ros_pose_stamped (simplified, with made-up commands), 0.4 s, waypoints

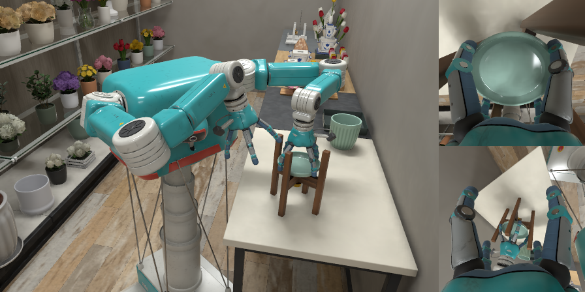R 362 5 294, 24 26 -94, -76 65 -2, 126, tips 0 -72 123, 73 0 123, 0 73 123, -73 0 123. L 373 220 166, 1 2 -100, 97 -24 0, 126, tips 0 74 123, 73 0 122, 0 -71 122, -73 0 122. Base. Camera 935 -629 763, -65 58 -48, 66 75 1
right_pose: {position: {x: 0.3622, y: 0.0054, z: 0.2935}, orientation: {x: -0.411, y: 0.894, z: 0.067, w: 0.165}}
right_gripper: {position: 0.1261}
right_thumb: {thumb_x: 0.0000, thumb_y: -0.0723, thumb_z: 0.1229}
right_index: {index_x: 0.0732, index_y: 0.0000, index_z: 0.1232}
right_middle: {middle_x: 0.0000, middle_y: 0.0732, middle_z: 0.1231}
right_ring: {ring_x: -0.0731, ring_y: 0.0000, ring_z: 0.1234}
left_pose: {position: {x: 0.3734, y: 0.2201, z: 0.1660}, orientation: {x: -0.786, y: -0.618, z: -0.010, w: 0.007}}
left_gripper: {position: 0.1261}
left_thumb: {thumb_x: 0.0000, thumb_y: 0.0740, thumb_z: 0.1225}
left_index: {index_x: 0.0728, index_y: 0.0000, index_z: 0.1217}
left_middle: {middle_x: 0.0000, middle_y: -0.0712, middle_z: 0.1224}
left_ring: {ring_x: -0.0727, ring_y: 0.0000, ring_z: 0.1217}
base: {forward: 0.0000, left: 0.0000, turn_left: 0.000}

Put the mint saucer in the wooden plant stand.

right_pose: {position: {x: 0.3621, y: 0.0053, z: 0.2936}, orientation: {x: -0.411, y: 0.894, z: 0.067, w: 0.165}}
right_thumb: {thumb_x: 0.0000, thumb_y: -0.0719, thumb_z: 0.1230}
right_index: {index_x: 0.0731, index_y: 0.0000, index_z: 0.1232}
right_middle: {middle_x: 0.0000, middle_y: 0.0732, middle_z: 0.1232}
right_ring: {ring_x: -0.0730, ring_y: 0.0000, ring_z: 0.1235}
left_pose: {position: {x: 0.3738, y: 0.2212, z: 0.1588}, orientation: {x: -0.786, y: -0.618, z: -0.010, w: 0.007}}
left_gripper: {position: 0.1169}
left_thumb: {thumb_x: 0.0000, thumb_y: 0.0639, thumb_z: 0.1266}
left_index: {index_x: 0.0536, index_y: 0.0050, index_z: 0.1267}
left_middle: {middle_x: 0.0000, middle_y: -0.0592, middle_z: 0.1254}
left_ring: {ring_x: -0.0537, ring_y: 0.0050, ring_z: 0.1257}
